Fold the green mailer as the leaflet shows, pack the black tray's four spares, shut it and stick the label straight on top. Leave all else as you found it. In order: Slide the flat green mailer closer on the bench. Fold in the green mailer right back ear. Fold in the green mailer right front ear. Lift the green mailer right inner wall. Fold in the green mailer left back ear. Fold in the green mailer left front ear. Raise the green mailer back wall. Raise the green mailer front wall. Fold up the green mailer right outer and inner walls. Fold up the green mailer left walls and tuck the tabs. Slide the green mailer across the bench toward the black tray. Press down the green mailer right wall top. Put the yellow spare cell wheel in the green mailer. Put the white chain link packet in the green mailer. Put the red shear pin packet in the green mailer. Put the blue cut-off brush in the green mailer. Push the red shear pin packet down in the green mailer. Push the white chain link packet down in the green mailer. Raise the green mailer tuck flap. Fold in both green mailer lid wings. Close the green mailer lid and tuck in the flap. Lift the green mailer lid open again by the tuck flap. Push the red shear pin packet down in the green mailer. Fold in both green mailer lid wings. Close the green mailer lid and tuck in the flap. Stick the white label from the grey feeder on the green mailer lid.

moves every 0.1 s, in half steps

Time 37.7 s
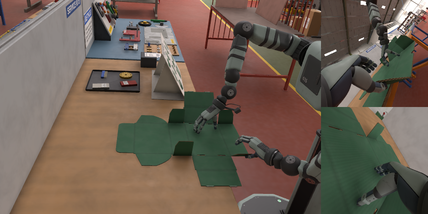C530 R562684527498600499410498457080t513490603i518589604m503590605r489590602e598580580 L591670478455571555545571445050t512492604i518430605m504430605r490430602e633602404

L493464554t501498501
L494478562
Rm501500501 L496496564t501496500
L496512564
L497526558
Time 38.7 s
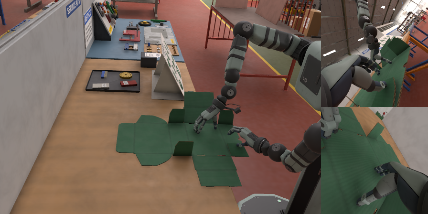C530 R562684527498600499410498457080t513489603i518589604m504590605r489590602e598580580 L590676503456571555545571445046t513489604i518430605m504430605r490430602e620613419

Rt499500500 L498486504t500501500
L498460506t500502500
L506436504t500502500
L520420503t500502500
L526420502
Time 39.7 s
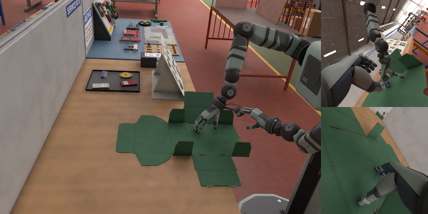C530 R562684527498600499410498457080t512489603i518589604m503590605r489590602e598580580 L596653503456571555545570445048t513491604i518430605m504430605r490430602e624597411

hold
L500500502
hold
Lt500503501i500497501m500498500r500502499
Lt500509501i501490502m500493501r500515495
Lt500515500i502487501m501486501r501532479
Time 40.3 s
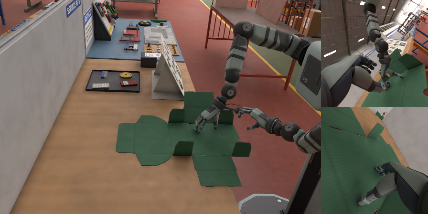C530 R562684527498600499410498457080t512490603i518589604m503590605r489590602e598580580 L596653503456571555545570445056t513495605i518425606m504428606r490435601e624597411

Lt500515498i502489499m502484500r502532464
Lt500511498i501491498m502487499r502520463
Lr501506477
Rm501500501 Lm500497499
Lr500500495
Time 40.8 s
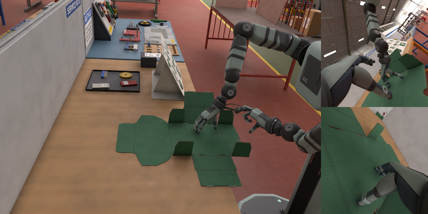C530 R562684527498600499410498457080t512490603i518589604m503590605r489590602e598580580 L596653503456571555545570445081t513511603i520411604m505410605r492467559e624597411

R506514504 L494500500498502500500t500498501i500504501m500502500
R506496502503498490500 L476500493490508499500t500495501i500508501m500506500
R504478498502494492500 L457502483482512497500t500491501i500510501m500509500
R501472486500484496500m501498501 L445500479476516497500t500489501i500510500m500510500
R501478478500474498500m500499500 L443498477472518496500t500490501i500510500m500510500
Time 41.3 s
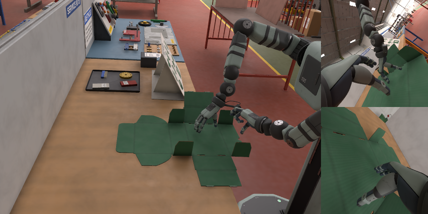C530 R562680525501600500414501449080t512490603i518589604m504590606r489590602e599576581 L585653499462579548539561431066t513501605i520424606m505421605r492467556e623584413

R500490474500468500500m499500499 L441498474470518494500i500510500m500511500
R498498472500466500500 L441498474470518494500t500497499i500511500m500511500e490442535
R496500470500466500500 L439498476470518494500t500497498i500511500m500511500
R496500470498468500500 L437500476472520496500t500494499i500505500m500511500
R498500470498468502500 L439500476472520496500t500491500i500505500m500505500
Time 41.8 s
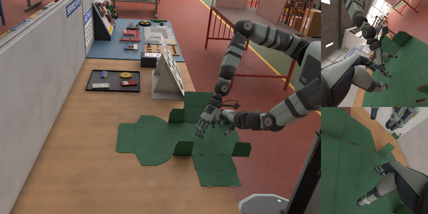C530 R561680517501600500434501425080t512490603i518589604m503590605r489590602e599577578 L568654491474592530527537411042t513492605i520438606m505438605r492467556e620568423

R498500472500466502500 L441498476470518496500t500490500m500505500
R498500472500466502500 L441498478472518496500i500501500m500501500
R498504474498470500500 L439500478472518494500t500490498i500507498m500507498r500499499
R499514480498478500500 L437504476472518494500t500499500i500501500m500501500r500499500
R499524488500486502500 L433508478474518496500t500498500
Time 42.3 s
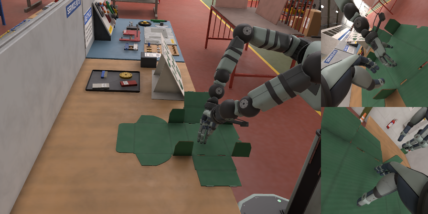C530 R560682510500600500457500410080t512490603i518589604m503590605r489590602e598581573 L551655484481598509511511401026t513482604i520443605m505442605r492466555e613566436

R500528494 L425520481478514499500t500493499i500502500m500502500r500500499
R502526500 L423528485484508499500t501481495i499509498m500509497r500500497
R504522504500500498500 L434532490t500500501i500499500m500499500r500501500
Rt501500500 L450528495r500500501
L472516494t499510502
